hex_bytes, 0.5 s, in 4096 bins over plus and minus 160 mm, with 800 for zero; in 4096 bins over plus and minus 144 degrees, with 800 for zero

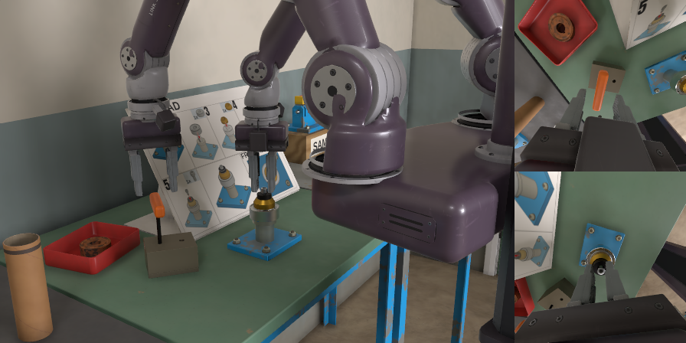R 5 329 1011, 1 100 0, 98 -1 -18, 21. L -184 296 915, 1 100 0, 96 -1 29, 50. Base. Camera 456, -1 29 96, 100 2 0

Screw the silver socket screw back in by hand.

7F97FC8047FC7FD49AC6C800800800800800800791800800800
